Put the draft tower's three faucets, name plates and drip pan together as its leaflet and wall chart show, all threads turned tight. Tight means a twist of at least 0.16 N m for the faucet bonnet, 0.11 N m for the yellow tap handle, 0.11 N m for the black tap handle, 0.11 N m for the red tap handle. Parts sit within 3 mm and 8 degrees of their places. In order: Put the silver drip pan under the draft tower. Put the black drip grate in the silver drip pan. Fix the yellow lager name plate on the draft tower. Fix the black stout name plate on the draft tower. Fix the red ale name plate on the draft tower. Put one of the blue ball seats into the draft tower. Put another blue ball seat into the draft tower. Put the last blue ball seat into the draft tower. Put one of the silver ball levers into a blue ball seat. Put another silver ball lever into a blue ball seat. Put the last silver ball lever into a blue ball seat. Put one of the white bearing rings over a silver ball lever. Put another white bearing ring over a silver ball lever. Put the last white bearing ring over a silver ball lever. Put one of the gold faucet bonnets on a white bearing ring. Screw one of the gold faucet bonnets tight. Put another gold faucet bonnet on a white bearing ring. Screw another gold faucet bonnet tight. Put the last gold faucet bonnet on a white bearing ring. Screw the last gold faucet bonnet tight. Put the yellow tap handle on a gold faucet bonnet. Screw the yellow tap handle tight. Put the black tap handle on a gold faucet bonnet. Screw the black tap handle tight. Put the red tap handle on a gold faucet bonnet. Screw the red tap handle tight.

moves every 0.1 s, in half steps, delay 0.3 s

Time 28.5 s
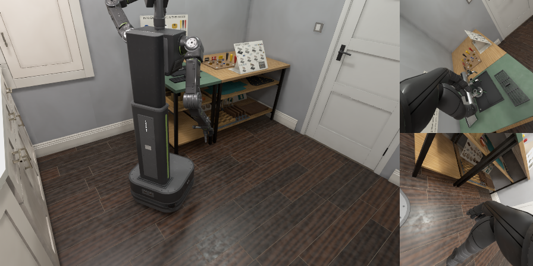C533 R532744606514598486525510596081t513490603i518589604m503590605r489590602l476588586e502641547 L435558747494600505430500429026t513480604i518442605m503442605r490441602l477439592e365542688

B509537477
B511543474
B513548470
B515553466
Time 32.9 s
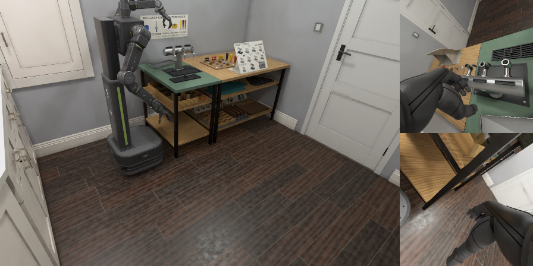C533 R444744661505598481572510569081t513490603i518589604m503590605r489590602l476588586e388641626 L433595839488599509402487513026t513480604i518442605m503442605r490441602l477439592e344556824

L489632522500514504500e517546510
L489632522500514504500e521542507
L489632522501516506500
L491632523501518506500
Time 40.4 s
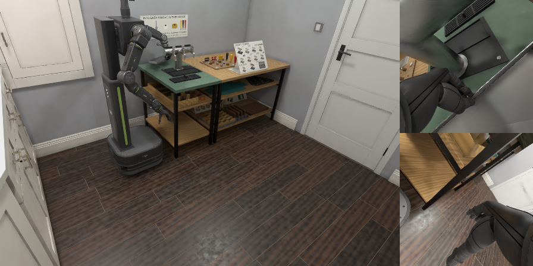C533 R444744661505598481572510569081t513490603i518589604m503590605r489590602l476588586e388641626 L428669854477596515418472550000t514469604i518458605m503458604r490459602l478462591e365588826

L499426494500484500500
L499424492500482502500
L499426492500482502500
L501426490500480502500
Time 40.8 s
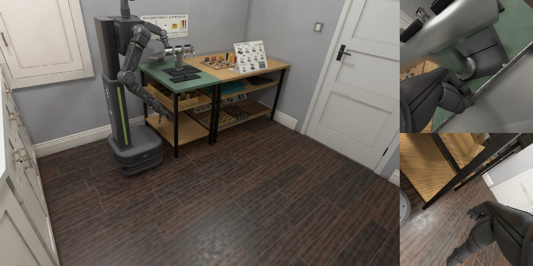C533 R444744661505598481572510569081t513490603i518589604m503590605r489590602l476588586e388641627 L429656853476596513413472542000t513469604i518458605m503458604r490459602l478462591e360579827

L501426488500480502500e480464498
L500426486500478502500e484460498
L500430484500478502500t502469483i497521489m501506498e483460496
L502434484500478500500e483466496
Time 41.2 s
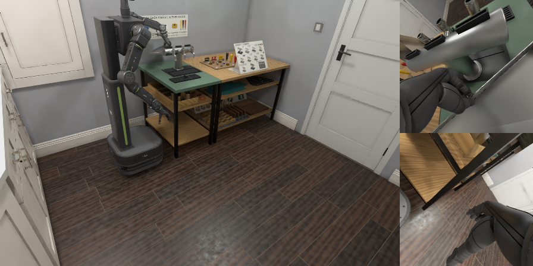C533 R444744661505598481572510569081t513490603i518589604m503590605r490590602l476588586e388641627 L429646852474596510410472534000t514469604i518458605m503458604r490459602l478462591e356575827

L502438482500476500500e483470496
L502442480500476502500e487470496
L501448476500476502500e487472496
L503456471500476502500e489476495
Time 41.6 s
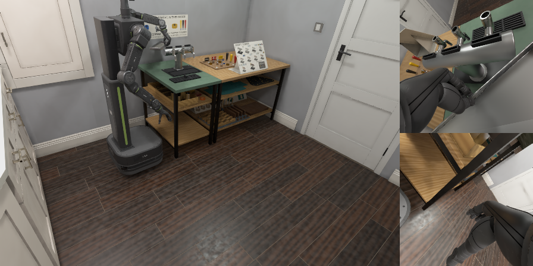C533 R444744661505598481572510569081t513490603i518589604m503590605r489590602l476588586e388641626 L429634850473596507406472522000t513469604i518458605m504457605r490458602l478462591e353569827

L502462469500476502500e489478495
L502466468500476502500e489480495
L503468457500476502500e490488497
L504470447500476500500
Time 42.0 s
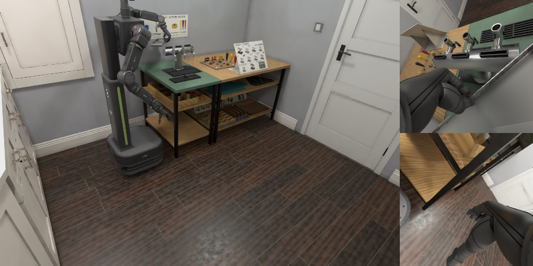C533 R444744661505598481572510569081t513490603i518589604m503590605r489590602l476588586e388641626 L429625846473596503404473506000t513469604i518458605m504457605r490458602l478462591e349563826

L505472439500476500500
L504474435500476500500
L504478433500476502500r500501500
L504482431498478502500
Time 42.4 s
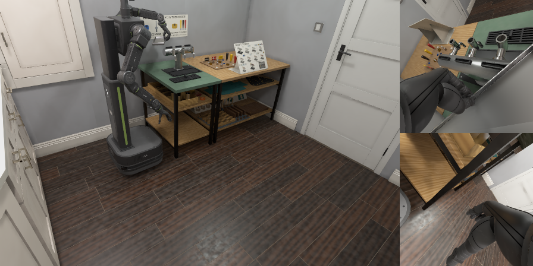C533 R444744661505598481572510569081t513490603i518589604m503590605r490590602l476588586e388641626 L430620839473596499404473492000t513469604i518458605m504457605r490458602l478462591e347561825

L503486429498480502500
L503488427498480500500m500506496r500503499
L503490427500482500500
L505492427500482502500
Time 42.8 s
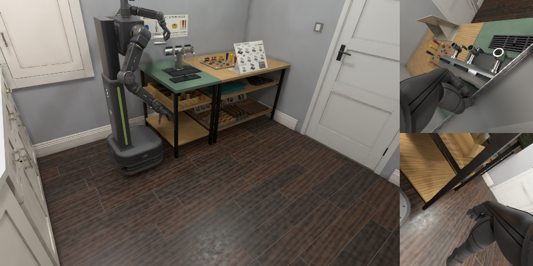C533 R444744661505598481572510569081t513490603i518589604m503590605r489590602l476588586e388641626 L431617828473596495406473479000t513469604i518458605m504457605r489458603l478462591e347559825

L505494427500484502500
L505498427498482502500e523476493
L503502429498482500500e523478493
L502506433498480500500e529476490
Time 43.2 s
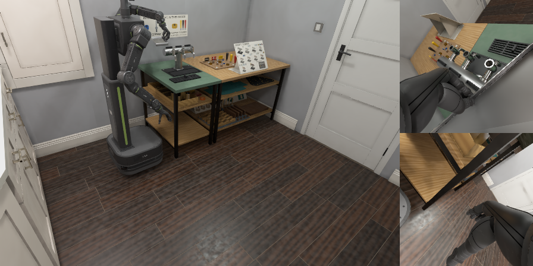C533 R444744661505598481572510569081t513490603i518589604m503590605r490590602l476588586e388641627 L432616817474596493408473470000t513469604i518458605m504457604r489458602l478462591e348557824

L502508435500480502500
L503510439500480502500
L504514449500480502500
L501518460498482500500
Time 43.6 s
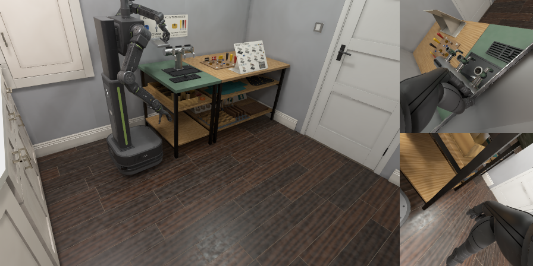C533 R444744661505598481572510569081t513490603i518589604m503590605r489590602l476588586e388641626 L433617804475596489413473459000t513469604i518458605m504457604r489458603l478462591e354552823

L500520468498482500500
L499522474498482500500
L500528480500482500500
L498534486498482500500i497522488r501503499
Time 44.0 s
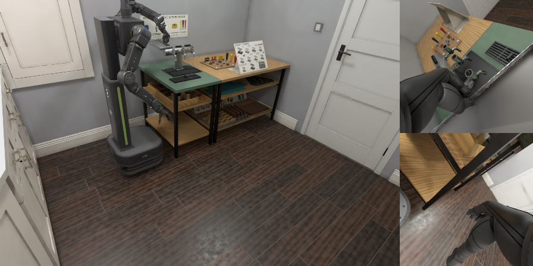C533 R445744661505598481572510569081t513490603i518589604m503590605r489590602l476588586e388641626 L434620797476596487418473450000t513469604i518458605m504457604r489458603l478462591e358551822

L497528492
L498514496498492502500
hold
hold
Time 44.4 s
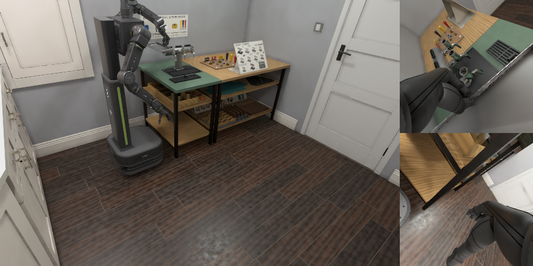C533 R445744661505598481572510569081t513490603i518589604m503590605r490590602l476588586e388641626 L434625793478596484423473442000t513469604i518458605m504457604r489458603l478462591e362552821

hold
hold
B499496503
B496490509
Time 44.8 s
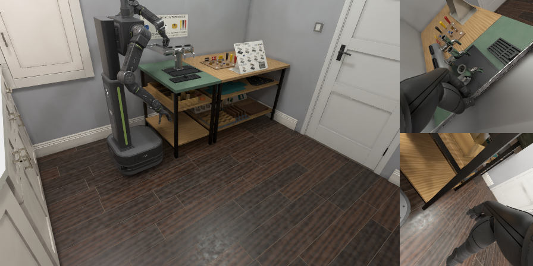C533 R444744661505598481572510569081t513490603i518589604m503590605r489590602l476588586e388641626 L434627793478596483425472439000t513469604i518458605m504458604r489459603l478462591e363552821

B493482516
B491474523
B489466529
B487460535
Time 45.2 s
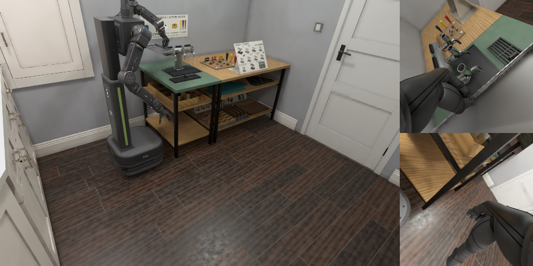C533 R446744660505598481571510570081t513490603i518589604m503590605r490590602l476588586e390641625 L433627792478596482427472438000t513469604i518458605m504458604r489459603l478462591e363552819

B485454540
B483449545
B482444549
B481440553
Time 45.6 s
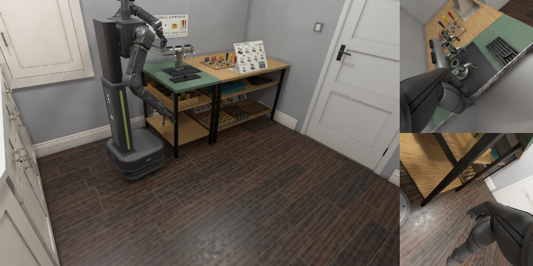C533 R456744651507598482563510577081t513490603i518589604m503590605r489590602l476588586e405641609 L428627780480596480434472431000t513469604i518458605m504458604r489459603l478462591e355552799

B480436556
B480433558
B479432559
B479432560
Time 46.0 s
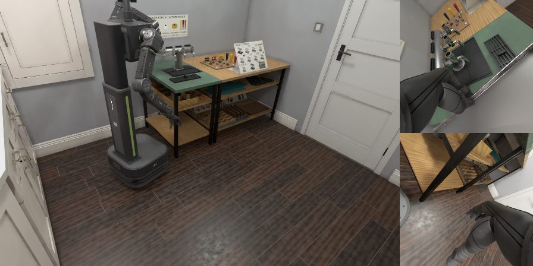C533 R469744641510598483552510585081t513490603i518589604m503590605r490590602l476588586e421641595 L424627765483596478444472422000t513469604i518458605m504458604r489459603l478462591e350552779

B479432560
B479433559
Lt502470484m499505498r501504499 B480435556
B481438554
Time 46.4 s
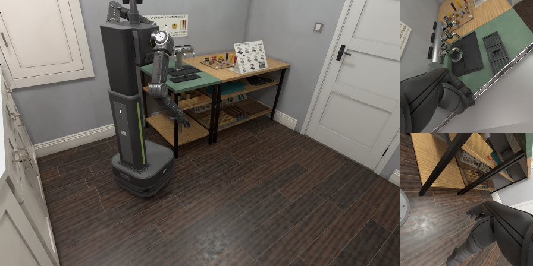C533 R489744632513598485536510593081t513490603i518589604m503590605r489590602l476588586e449641578 L423627746487596475458472413000t513469604i518458605m504458604r489459603l478462591e347552746

B482442551
B483446547
B484451542
B486458537
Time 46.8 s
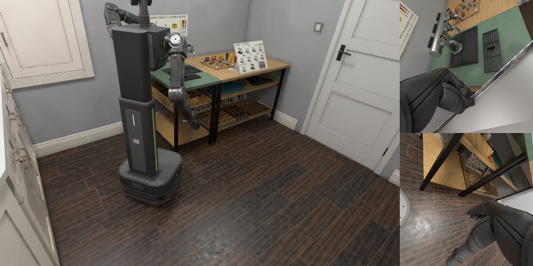C533 R509744626515598487520510598081t513490603i518589604m503590605r489590602l476588586e479641566 L424627727492596474474472408000t513469604i518458605m503458605r490459603l478462591e350552715

B488464532
B490471526
B492479519
B495486512
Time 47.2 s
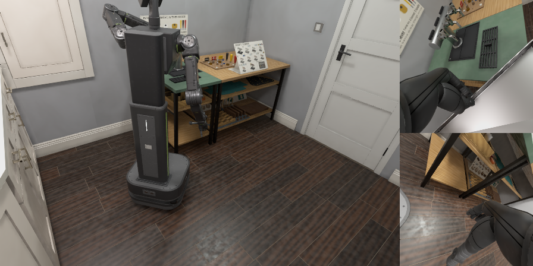C533 R524744624516598489508510599081t513490603i518589604m503590605r489590602l476588586e503641561 L428627714495596473485472405000t513469604i518458605m503458605r490459603l478462591e355552691

B498493506
B500497502
B502495502
B504490505
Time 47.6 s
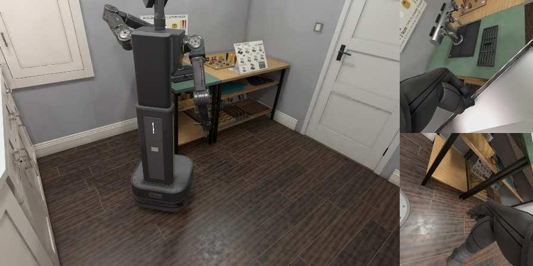C533 R530744624517598490502510600081t513490603i518589604m503590605r489590602l476588586e515641560 L429627709496596472490472404000t513469604i518458605m503458605r490459603l478462591e359552680

B506485507
B507480509
B509475512
Li497523487m501504498 B511471514
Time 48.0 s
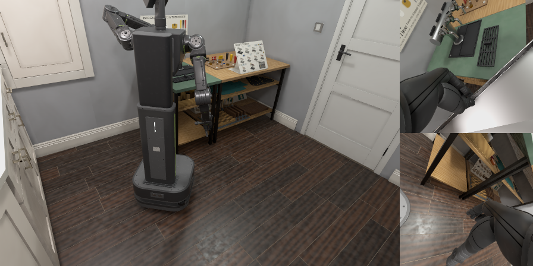C533 R532744625517598490501510600081t513490603i518589604m503590605r489590602l476588586e517641561 L430627710497596472491472404000t513469604i518458605m503458605r490459603l478462591e361552680

B512467516
B513463518
B515459520
B517455522
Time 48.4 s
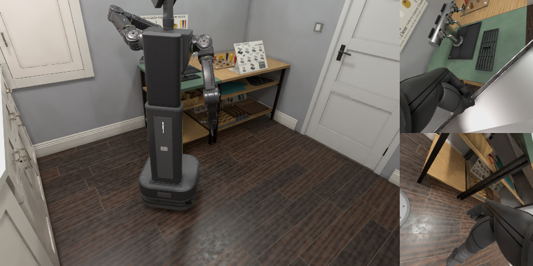C533 R545744632518598491497510599081t513490603i518589604m503590605r489590602l476588586e533641567 L439627711498596472495472404000t513469604i518459605m503458605r490459603l478462591e371552679

B519452524
B520448525
B521445526
B522442528
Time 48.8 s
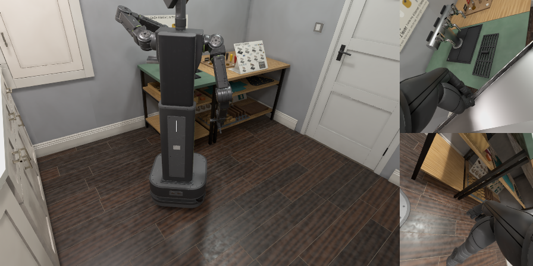C533 R560744641518598492491510599081t513490603i518589604m503590605r489590602l476588586e549641574 L450627714500596472500472404000t513469604i518459605m503458605r490459603l478462591e382552678

B523440530
B524438531
B525435531
B525433532
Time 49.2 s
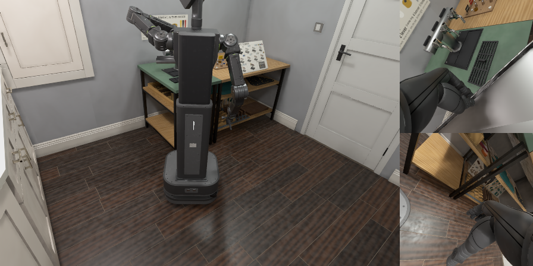C533 R584744658519598494482510598081t513490603i518589604m503590605r489590602l476588586e582641592 L468627721502596472509472404000t513469604i518459605m503458605r490459603l478462591e405552678

B526432533
B527431534
B527431534
B527430534
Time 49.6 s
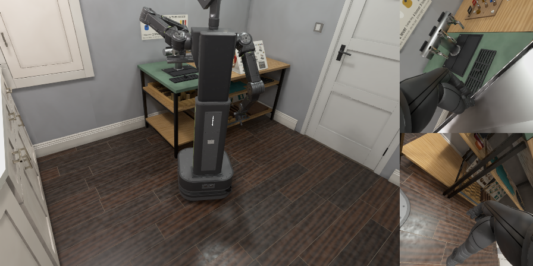C533 R604744675519598495474510596081t513490603i518589604m503590605r489590602l476588586e604641606 L483627728504596472517472406000t513469604i518459605m503458605r490459603l478462591e421552680

B528430534
B528430534
Lt501470484r501504498 B527430534
B526431534
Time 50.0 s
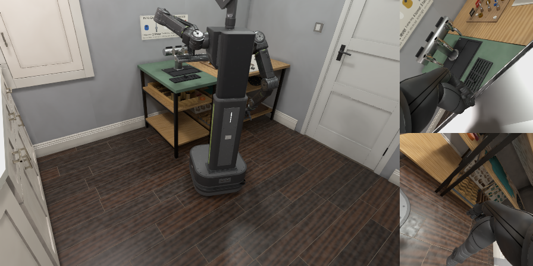C533 R629744701520598498463510592081t513490603i518589604m503590605r489590602l476588586e640641636 L503627740507596473528472408000t513469604i518459605m503458605r490459603l478462591e450552686

B526432533
B526433532
B525435532
B524437531
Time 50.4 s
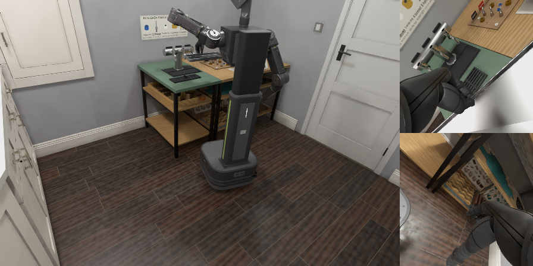C533 R646744723520598499455510589081t513490603i518589604m503590605r490590602l476588586e660641656 L517627751510596474536472411000t513469604i518459605m503458605r490459603l478462591e467552691

B523439530
B523442528
B521445527
B520448525
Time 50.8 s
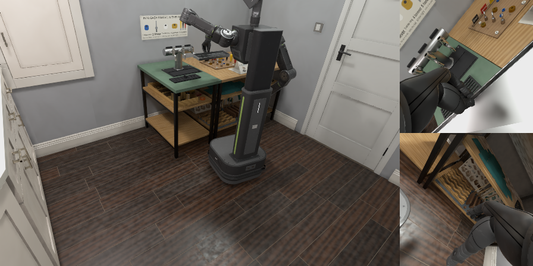C533 R662744748520598501447510584081t513490603i518589604m503590605r489590602l476588586e683641683 L531627763512596475545472415000t513469604i518459605m503458605r490459603l478462591e487552699

B518451524
B517455522
B516458520
B514462518
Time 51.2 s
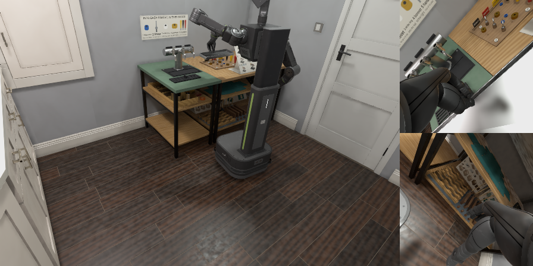C533 R674744770520598503440510580081t513490603i518589604m503590605r489590602l476588586e700641708 L542627775514596476551472419000t513469604i518459605m503458605r490459603l478462591e503552708

B512466516
B511471514
B509475512
B507480510
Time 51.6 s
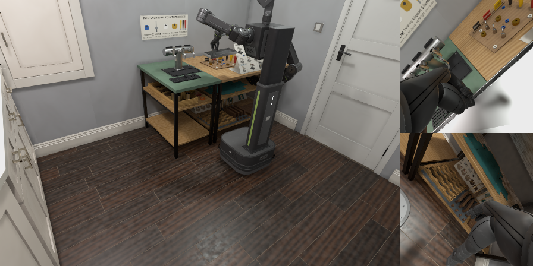C533 R682744789519598504435510576081t513490603i518589604m503590605r489590602l476588586e714641731 L550627785516596477556472422000t513469604i518459605m503458605r490459603l478462591e518552717

B506484508
B505489506
B502494503
hold
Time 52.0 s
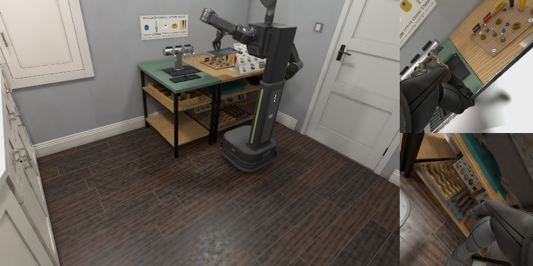C533 R685744797519598504433510574081t513490603i518589604m503590605r489590602l476588586e718641739 L554627790516596477559472424000t513469604i518459605m503458605r490459603l478462591e522552720

hold
hold
hold
hold
